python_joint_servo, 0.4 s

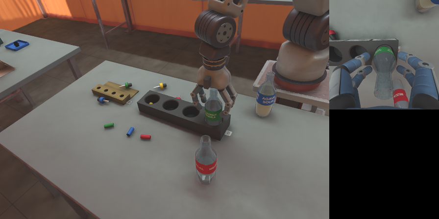R joints 30 14 134 0 32 -120, 621 -188 105, 0 0 -100, 0 100 0, 62, tips 19 -39 146, 18 39 146, -18 38 146, -18 -38 146. Torso joints 372. Base. Camera 1123 28 582, -58 -48 -66, -54 83 -13
arm.servo_j([0.525, 0.246, 2.336, 0.003, 0.557, -2.097])
arm.gripper.move(0.062)
arm.move_thumb(0.019, -0.039, 0.146)
arm.move_index(0.018, 0.039, 0.146)
arm.move_middle(-0.018, 0.038, 0.146)
arm.move_ring(-0.018, -0.038, 0.146)
torso.move(0.372)
base.move(0.000, 0.000, 0.000)

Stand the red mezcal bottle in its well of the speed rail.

arm.servo_j([0.525, 0.238, 2.334, 0.003, 0.568, -2.097])
arm.gripper.move(0.063)
arm.move_thumb(0.019, -0.039, 0.147)
arm.move_index(0.018, 0.040, 0.146)
arm.move_middle(-0.018, 0.040, 0.147)
arm.move_ring(-0.018, -0.040, 0.147)
